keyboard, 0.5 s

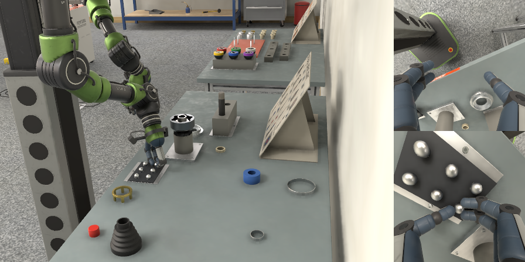R -164 700 1278, 0 100 1, -44 0 90, 8, tips 0 -15 128, 12 11 130, -12 9 131. L -238 605 1593, 0 100 0, 72 0 70, 87, tips 0 53 145, 12 -51 147, -12 -51 147. Base. Camera 706, -2 41 91, 100 5 0

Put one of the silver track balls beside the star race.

R> d2 r28 w1 x8 thumb 0 2 -1 index 0 -1 -1 middle 0 -1 0
